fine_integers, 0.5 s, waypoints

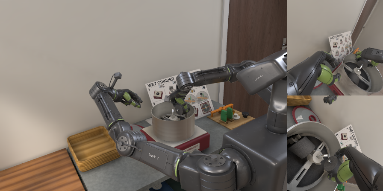R 536 -58 210, 0 -39 -92, 100 2 -1, 51, tips 15 12 124, 23 78 125, 6 79 125, -10 43 56, -22 41 51. L 618 138 263, -40 -62 -67, -84 54 1, 26, tips 15 -26 124, 24 -67 125, 6 -68 125, -10 -40 66, -21 -39 59. Base. Camera -290 590 748, 81 -43 -40, -50 -86 -8
53647,-5837,20980,19848,20231,-4139,5087,1465,1232,12425,2311,7786,12523,568,7851,12543,-1013,4346,5555,-2189,4141,5054,61777,13801,26340,11411,-20670,4956,2647,1464,-2606,12390,2398,-6745,12546,630,-6760,12505,-976,-4020,6586,-2117,-3888,5950,0,0,0

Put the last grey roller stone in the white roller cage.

53782,-5833,20414,19696,20540,-4147,3631,1822,5738,11014,2111,5374,11925,536,5529,11812,-1026,4374,5532,-2118,4063,5118,61775,13808,26344,11420,-20677,4947,2649,1463,-2601,12392,2402,-6775,12552,626,-6753,12508,-981,-4012,6589,-2099,-3948,5878,0,-3,3
